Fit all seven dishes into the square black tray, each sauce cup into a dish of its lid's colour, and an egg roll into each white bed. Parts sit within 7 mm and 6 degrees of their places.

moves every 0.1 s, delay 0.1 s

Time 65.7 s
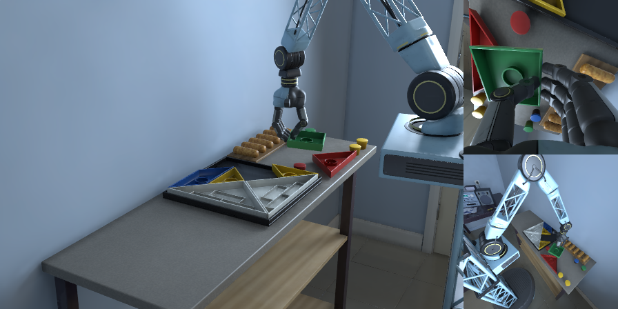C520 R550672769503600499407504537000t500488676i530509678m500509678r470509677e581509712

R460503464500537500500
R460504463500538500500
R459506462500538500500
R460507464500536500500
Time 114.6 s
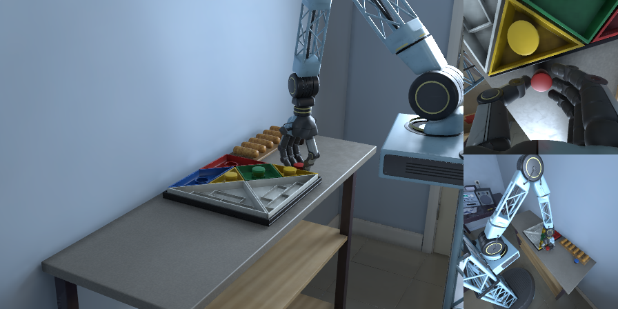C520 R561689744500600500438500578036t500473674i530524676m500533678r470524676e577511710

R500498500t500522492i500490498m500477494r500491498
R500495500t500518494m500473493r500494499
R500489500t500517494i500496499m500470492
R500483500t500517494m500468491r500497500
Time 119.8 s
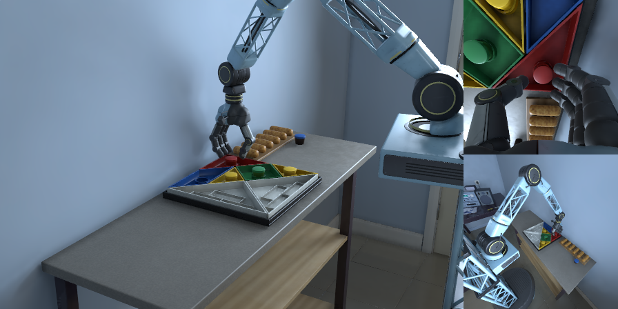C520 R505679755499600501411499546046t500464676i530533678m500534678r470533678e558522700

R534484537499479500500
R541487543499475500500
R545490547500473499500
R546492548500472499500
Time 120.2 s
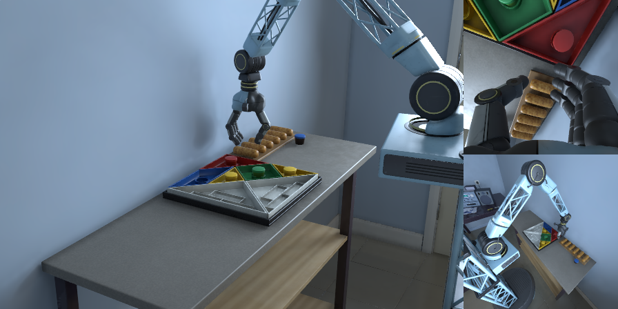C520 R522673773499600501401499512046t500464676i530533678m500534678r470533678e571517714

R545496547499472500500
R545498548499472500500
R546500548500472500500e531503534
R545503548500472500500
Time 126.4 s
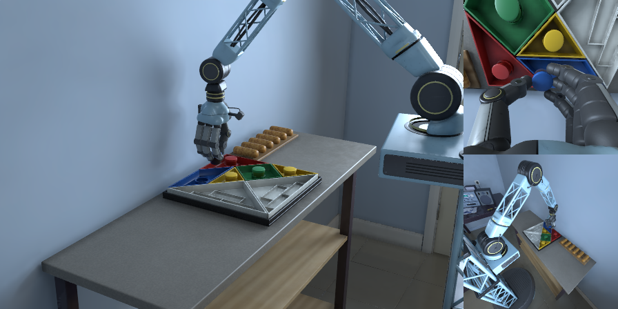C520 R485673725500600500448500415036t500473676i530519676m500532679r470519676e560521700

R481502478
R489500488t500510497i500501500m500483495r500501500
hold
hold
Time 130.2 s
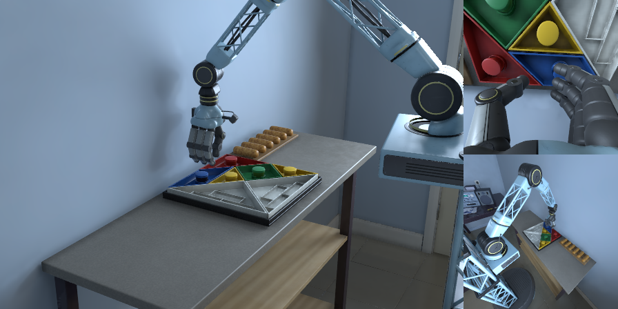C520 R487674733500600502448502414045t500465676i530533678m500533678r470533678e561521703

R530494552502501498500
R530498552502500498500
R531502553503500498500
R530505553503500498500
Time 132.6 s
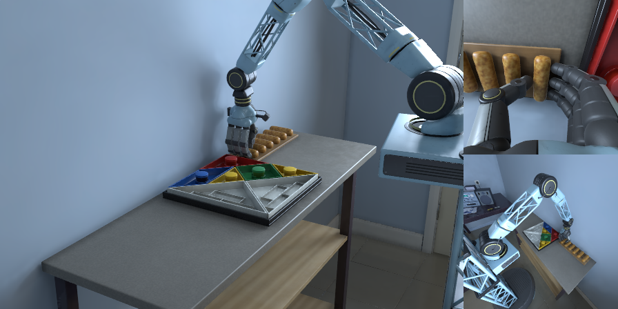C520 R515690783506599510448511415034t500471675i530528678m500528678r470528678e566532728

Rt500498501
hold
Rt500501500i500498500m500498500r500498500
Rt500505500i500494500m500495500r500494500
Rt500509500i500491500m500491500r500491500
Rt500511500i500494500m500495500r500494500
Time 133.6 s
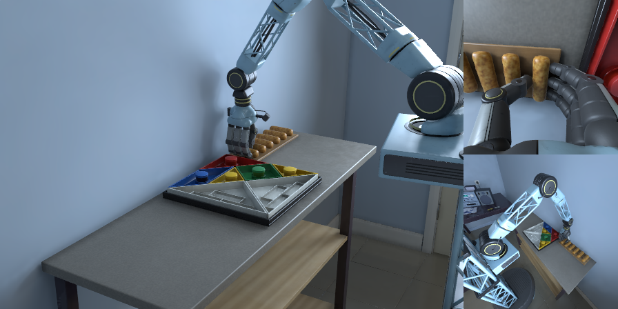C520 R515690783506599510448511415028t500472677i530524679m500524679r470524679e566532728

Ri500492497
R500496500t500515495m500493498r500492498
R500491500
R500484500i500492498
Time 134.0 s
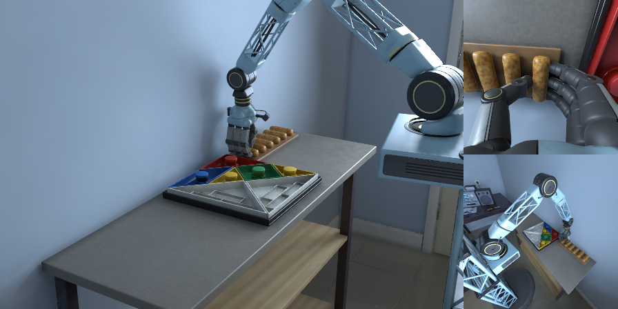C520 R515688783506599510448511415026t500473676i530523678m500523678r470523678e567531728

R500478498
R498476489
R496476478
R493482464
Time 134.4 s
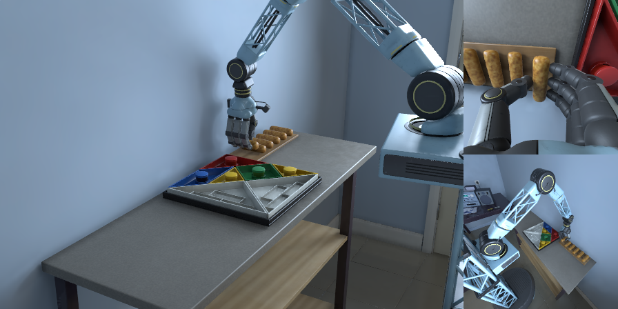C520 R514679778505599510448511415026t500474676i530523678m500523678r470523678e570524723

R491488452
R489493443
R488495438
R487496437e491489462
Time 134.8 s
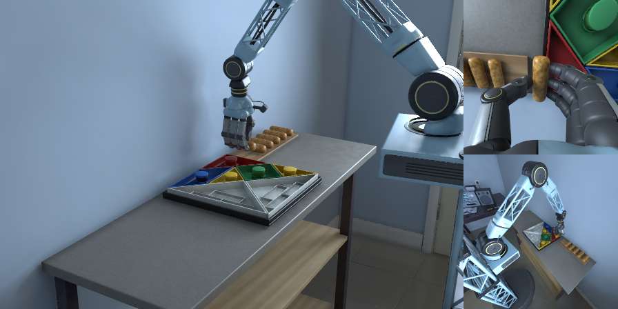C520 R510675755505599510448511415026t500474676i530523678m500523678r470523678e569517709

R488497437e491491462
R488499437
R488500437
R488501437
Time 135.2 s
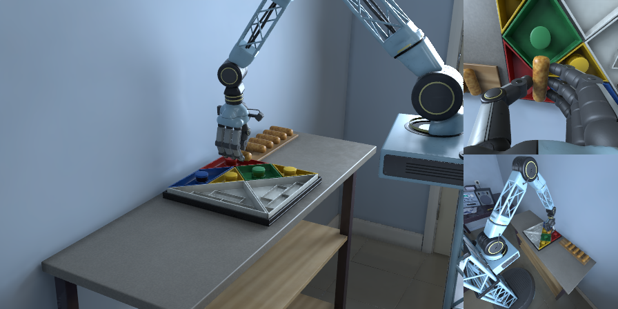C520 R505674728506599510448511415026t500474676i530523678m500523678r470523678e565514693

R488502437
R488504437
R488505439
R489505444499499500500
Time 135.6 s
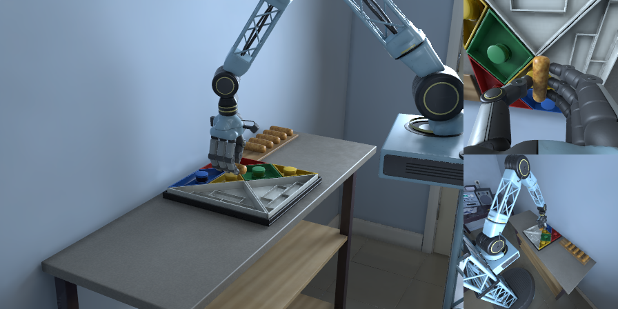C520 R500676701506599510448511415026t500474676i530523678m500523678r470523678e562513679

R491504453
R494503467
R496502479
R498500490e498501491
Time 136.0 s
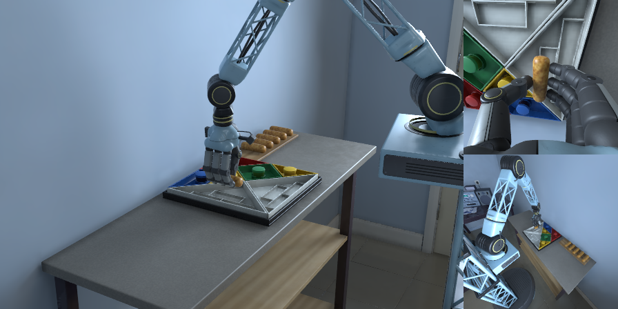C520 R498677685506599510449511415026t500474676i530523678m500523678r470523678e560514671

Re499500494
hold
hold
hold
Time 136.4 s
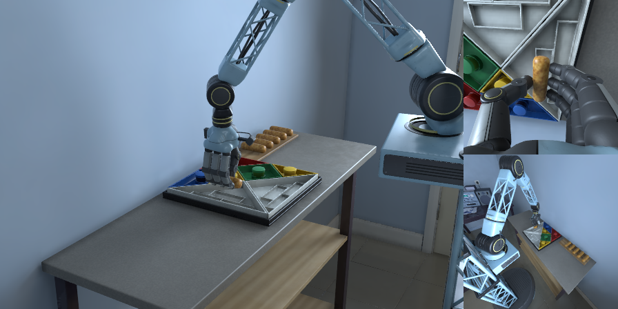C520 R497677684506599509449511415026t500474676i530523678m500523678r470523678e560514669

hold
R500503500
R501507500
R501513499
R501516499
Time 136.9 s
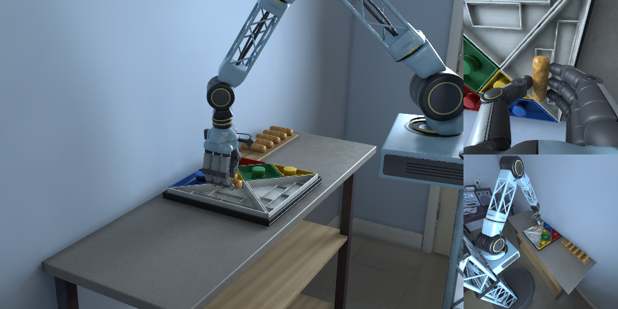C520 R497679684506599509449511415026t500474676i530523678m500523678r470523678e558516670

R500516499
R500513499
R500509499
R500505500
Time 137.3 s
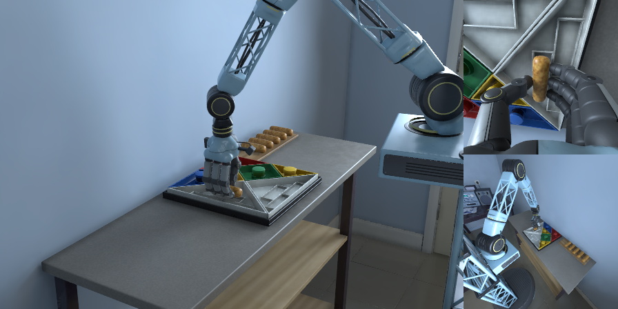C520 R498686684506599509449511415026t500474676i530523678m500523678r470523678e554520669

R500502500
hold
hold
Rt500511497i500494498m500494498r500494498
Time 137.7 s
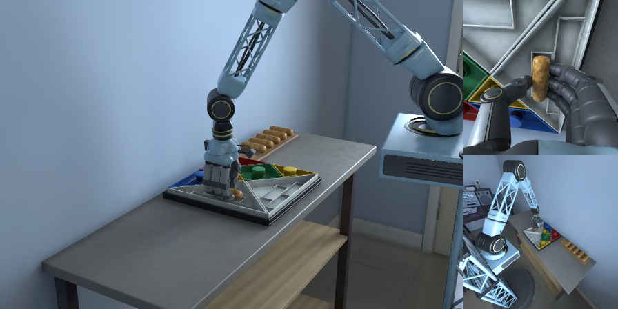C520 R498687684506599509449511415026t500474676i530523678m500523678r470523678e554520669

Rt500504499i500498499m500498499r500498499
Rt500499500i500501500m500501500r500501500
hold
Rt500499500i500501500m500501500r500501500
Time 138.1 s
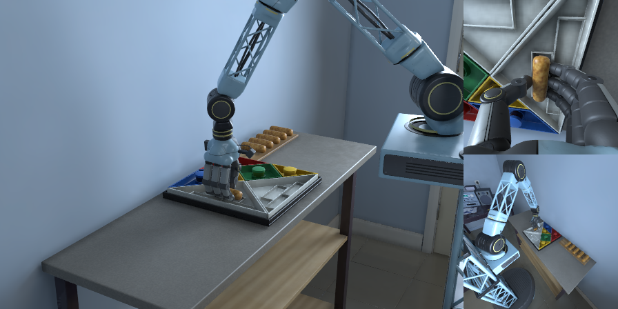C520 R498687684506599509449511415029t500472676i530524678m500524678r470524678e554520669

Ri500501500m500501500r500501500
Rt500499500i500502500m500502500r500502500
R500497501t500500499
R500492501i500501500
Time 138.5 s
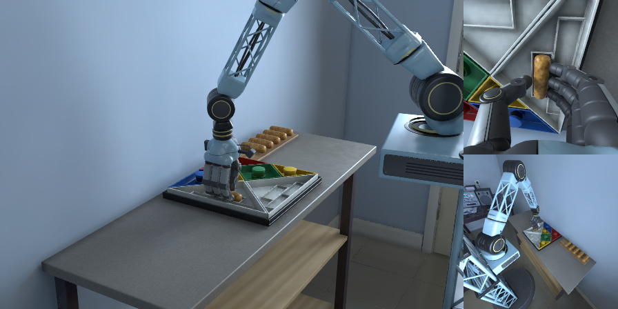C520 R497686684506599509449511415031t500471676i530526678m500526678r470526678e554520669

R501486503i500501500r500502500
R502481508r500501500
R505480519
R507481530t500500501
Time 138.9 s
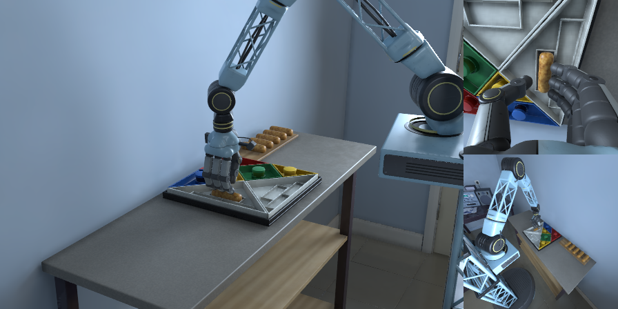C520 R498679688505599509449511415031t500472675i530527679m500526678r470527679e559515672

R510484543
R512488553500501499500
R514492559
R514493561
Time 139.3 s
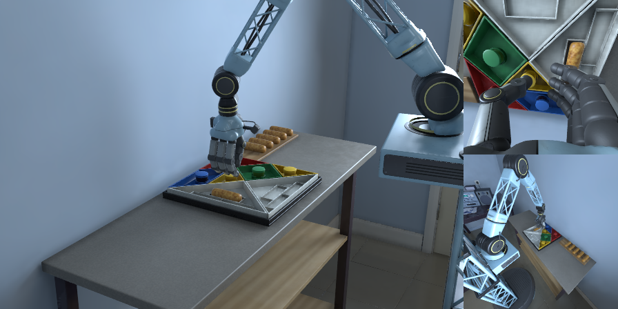C520 R503674709506599509448511415031t500472676i530527679m500526678r470527679e564512684

R514494561
R514496560
R515498560
R515499560
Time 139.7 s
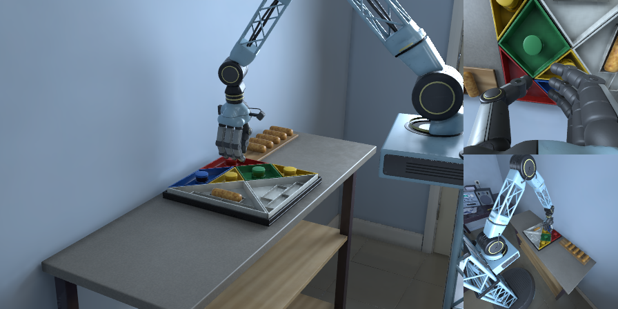C520 R509672735506599509448511415031t500472676i530527679m500526678r470527679e569512698

R514501560e506507529
R514504560
R514505560
R515506561
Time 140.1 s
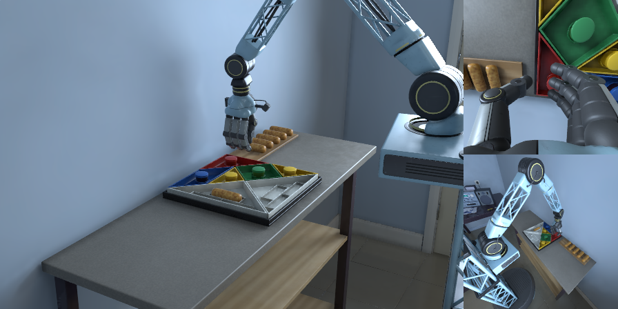C520 R515673761506599509448511415031t500472676i530527679m500526678r470527679e571516712

R515508560
R514509558501501501500
R512508552
R511507544
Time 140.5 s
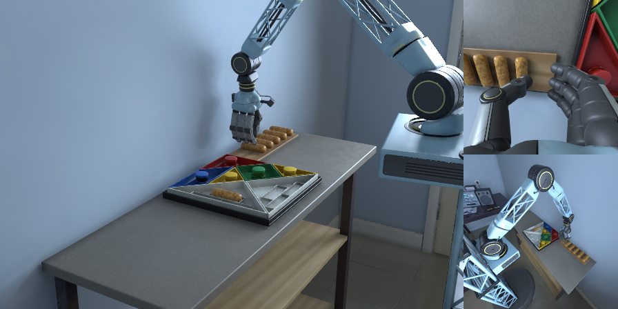C520 R520677786506599509448511416031t500472676i530527679m500526678r470527679e574523727

R507505531
R505504519
R502501508
R501500502
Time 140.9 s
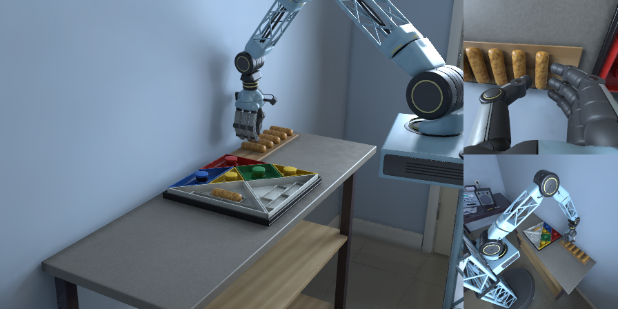C520 R522678796506599509448511416031t500472676i530527678m500526678r470527679e576527733

hold
hold
R500504500t500497500i500502500m500503500r500502500
R500508500
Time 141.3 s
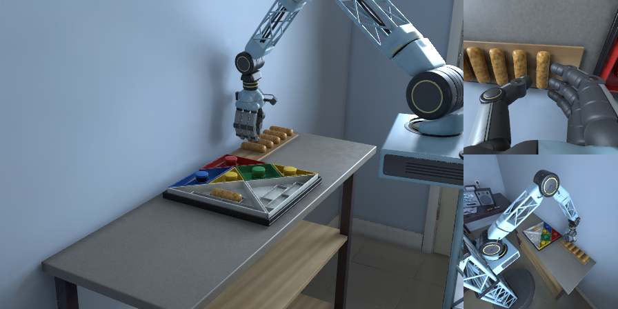C520 R522679796506599510448511416032t500471676i530527679m500527678r470527679e575527733

R501515499m500502500
R501519499
R501520500
R500518500e491511502
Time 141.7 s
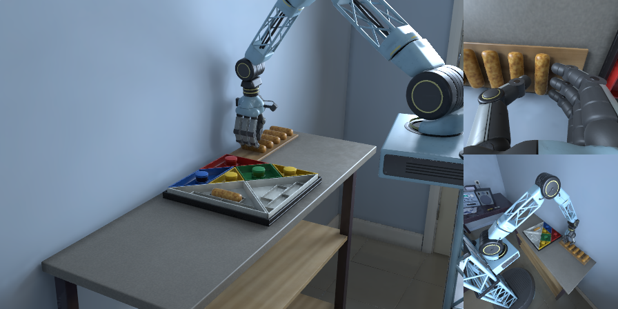C520 R523686796506599509448511416036t500469676i530529679m500529678r470529679e573531735

R500512500
R500506499
R500503499
hold
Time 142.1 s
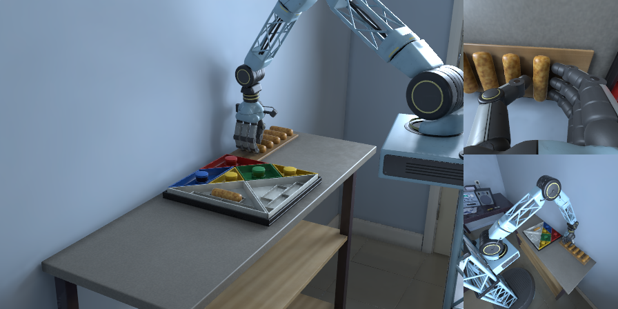C520 R523690796506599510448511416037t500469676i530529679m500529678r470529678e571533735

R500500500
Rr500501500
Rt500503500i500498500m500498500r500498500
Rt500506500i500494500m500494500r500494500
Rt500510500m500491500r500490500
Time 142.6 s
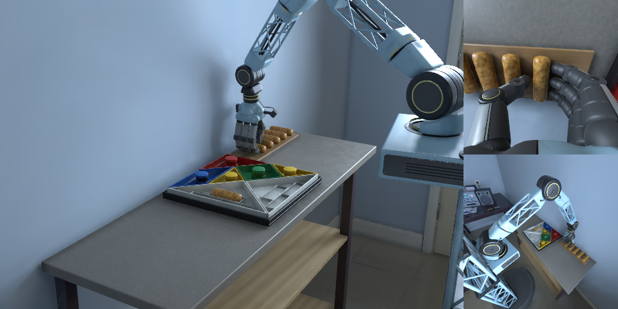C520 R523690796506599510448511416033t500471676i530527678m500527678r470527678e571533735

Rt500506500i500494500m500495500r500494500
Rt500502499i500498499m500499499r500499499
Rt500507497i500496498m500497498r500497498
Rt500512495i500494498m500495498r500494498
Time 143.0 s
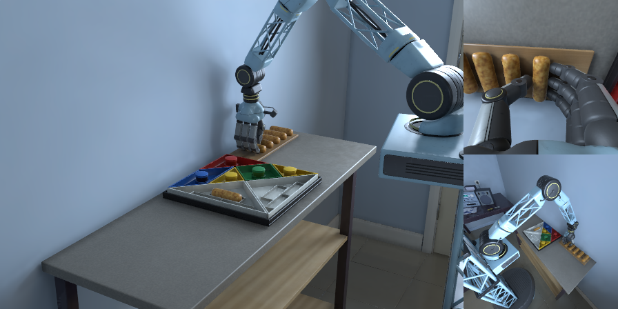C520 R523690796506599510448511416028t500472677i530524678m500524678r470524678e571533735

Rt500516494i500493498m500493498r500492498
Rt500515495
R500496500
R500491500i500492498
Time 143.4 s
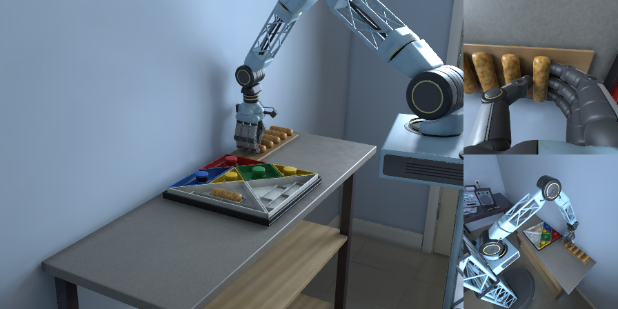C520 R523690796506599510448511416026t500474676i530524678m500524678r470524678e571533735

R500484499
R501478497500501500500
R503475490500505499500
R505476479500510499500
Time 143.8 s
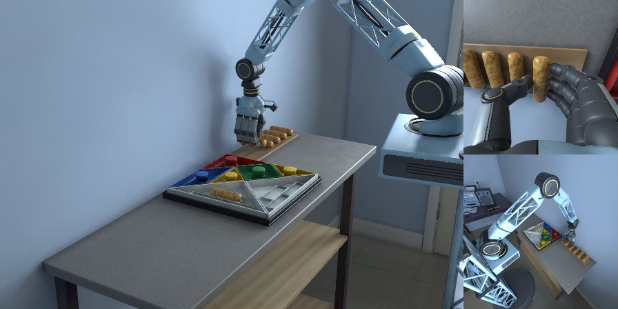C520 R524681794506599509445511417026t500474676i530524678m500524678r470524678e574527732

R508482465501516499500
R513488453502521498500
R515492444502526498500
R516494439501528498500
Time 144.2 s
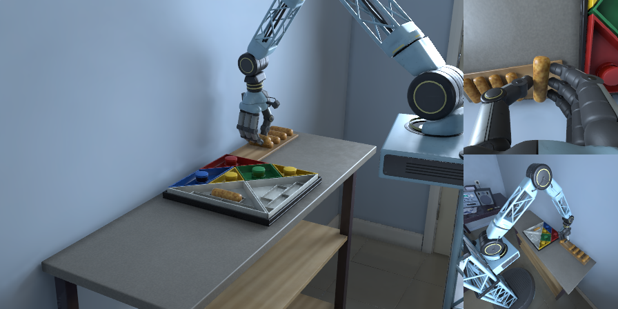C520 R529675775510599509423514437026t500474676i530524678m500524678r470524678e572517716

R517496438500529497500
R517498439500529497500
R517499439500529497500
R518500438500529497500e495490461
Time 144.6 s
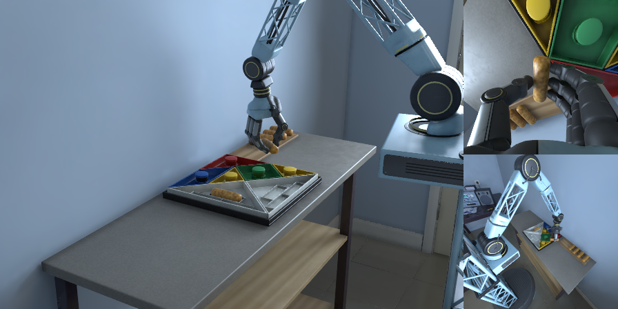C520 R536674749516599504404516476026t500474676i530524678m500524678r470524678e571511699

R517501438500529497500
R517503438500528497500
R517504439499528497500
R517504440498528497500
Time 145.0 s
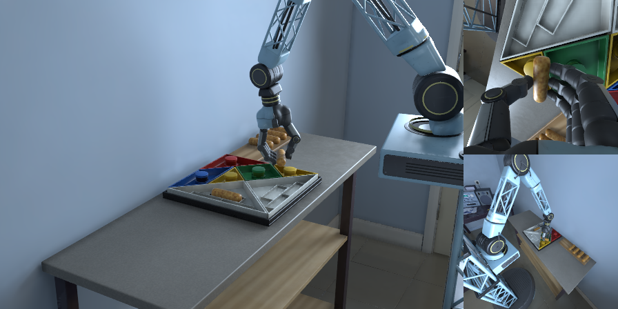C520 R544675722519598497403520517026t500474676i530524678m500524678r470524678e571507684

R515504446498526497500
R513504455499522498500
R509503468499516499500
R506502480498510499500
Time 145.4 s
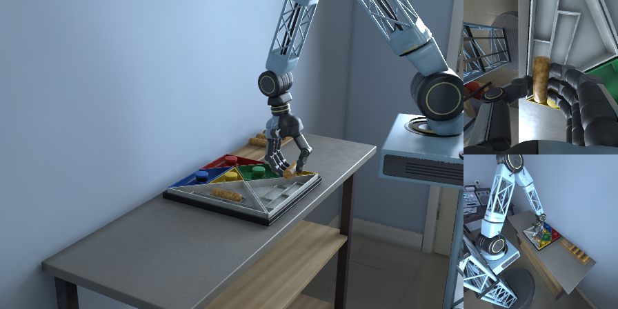C520 R550677702520598490415522547026t500474676i530524678m500524678r470524678e572505676

R503501491
R501500497499501500500
hold
hold
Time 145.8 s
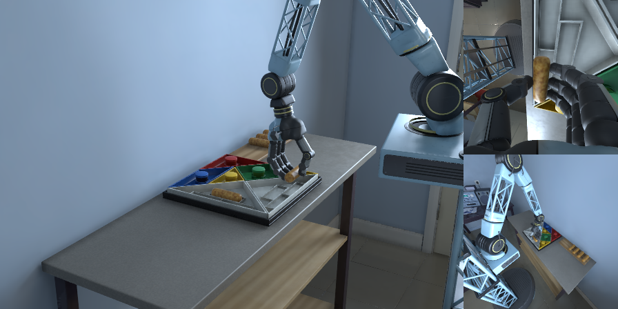C520 R551677699520597488417523551026t500474676i530524678m500524678r470524678e572505676

R500503501
R500506501
R500511500
R500514500
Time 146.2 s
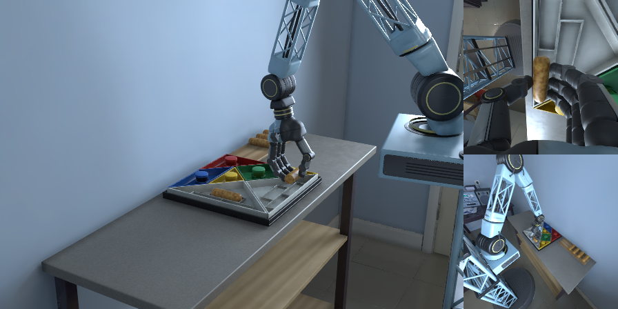C520 R551680699520597488417523550026t500474676i530524678m500524678r470524678e570506677

R500514500
R501512501
R501508500
R500505500
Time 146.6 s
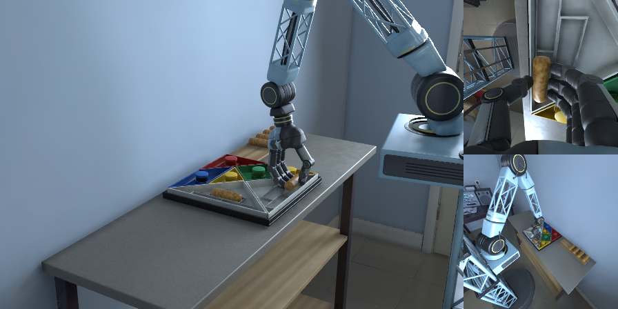C520 R551685700520597488417523550026t500474676i530524678m500524678r470524678e566510679

hold
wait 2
Rt500510497i500494498m500494499r500493498
Rt500503499i500498499m500498499r500498499
Rt500499500i500501500m500501500r500501500
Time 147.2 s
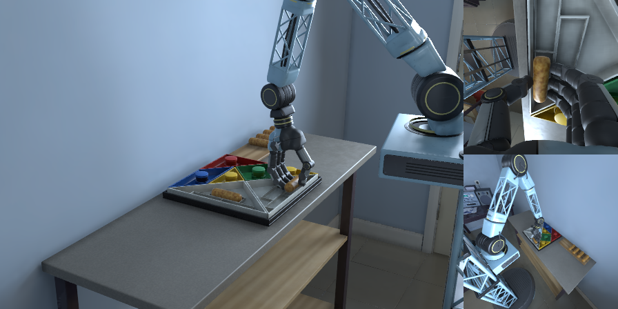C520 R551686700520597488417523550027t500474676i530524678m500524678r470524678e565510680

hold
Rt500499500i500501500m500501500r500501500
Ri500501500m500501500r500501500
Rt500499500i500501500m500501500r500501500
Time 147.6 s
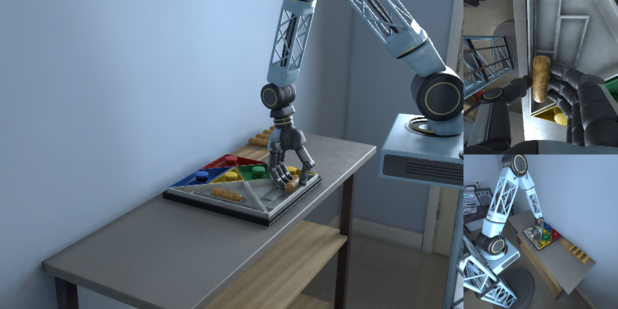C520 R551686700520597488417523550030t500472676i530526678m500526678r470526679e565510680

R500496500i500501500r500501500
R500492501
R500487505500499501500
R500483512500497501500
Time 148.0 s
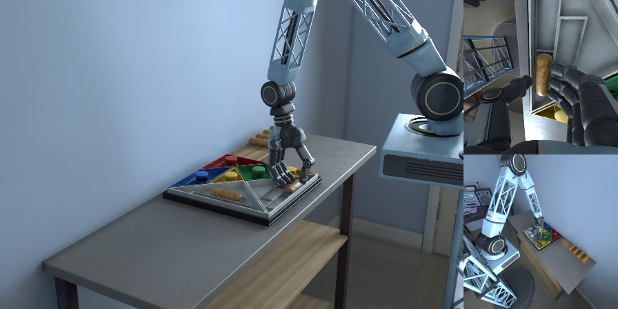C520 R551683700519597488417523550031t500471676i530526678m500526678r470527679e568508679

R500481524501492502500
R501483537502488502500
R501487550502485503500e510495515
R501491558501483504500e508499523
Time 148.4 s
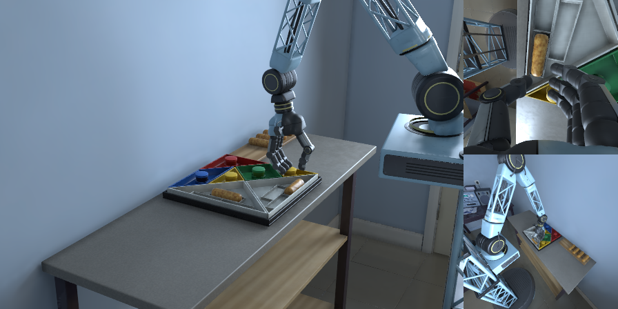C520 R551675715517598493409519536032t500471676i530526678m500526678r470527679e574504683

R501493562501481505500e509500529
R501494563502481505500e511501533
R501495563502481505500e512502535
R501496562501481505500
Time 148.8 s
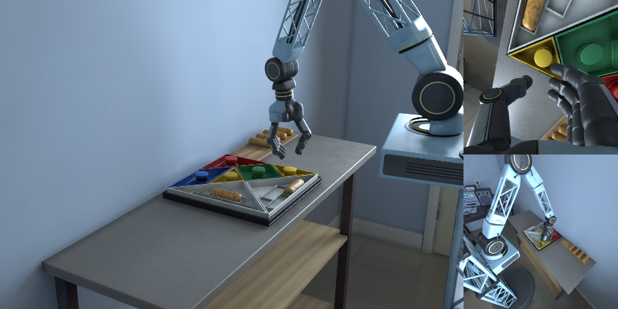C520 R551673743511599498401511509032t500471676i530527678m500526678r470527679e579505697

R501497561501481505500
R501498559501482505500
R501499558500483505500
R501499558499483505500
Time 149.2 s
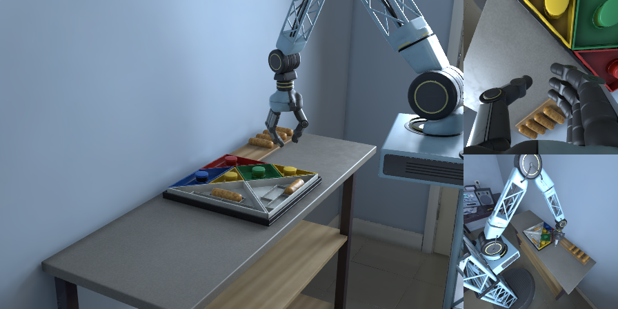C520 R551672768505600500402505482032t500471676i530527678m500526678r470527679e585508715

R502501559499483505500
R501502560499482505500
R501503560499482505500
R501504562498481506500e520523544
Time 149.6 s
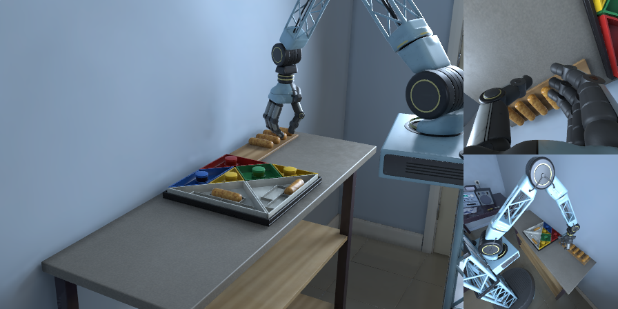C520 R551672794499600498410498456032t500471676i530527678m500526678r470527679e593515734

R501505564498481506500e520528545
R501506564498481505500
R501507564497481505500
R501508564497481505500
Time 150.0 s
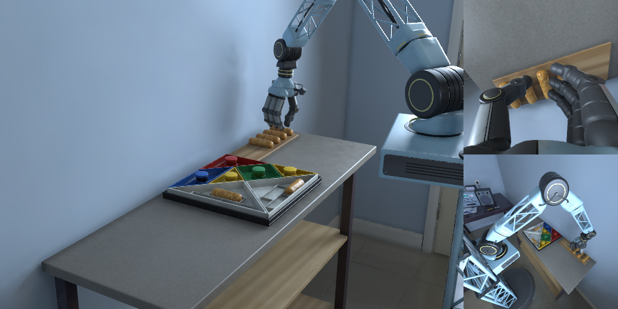C520 R551675821493599492427490432032t500471676i530527678m500526678r470527679e601529754

R501508560497483504500
R500508553498485503500
R500506540499488503500
R500504527499492502500
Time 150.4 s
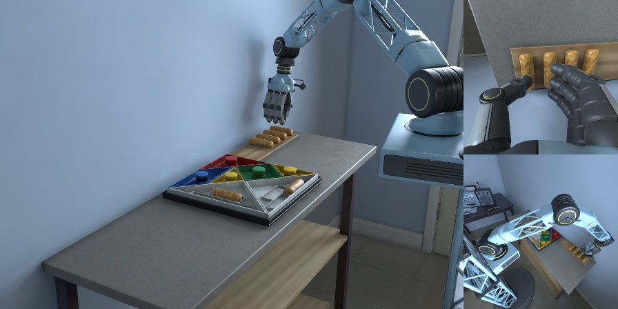C520 R551678844491599486445483418032t500471676i530527678m500526678r470527679e605548769

R500502515500496501500
hold
hold
hold
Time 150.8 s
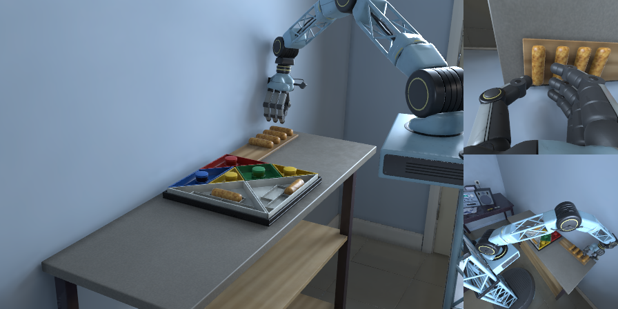C520 R551678848491598485448483416032t500471676i530527678m500526678r470527679e605552771

hold
R500504499t500497500i500503500m500503500r500502500
R500508499
R500514499t500498500m500502500
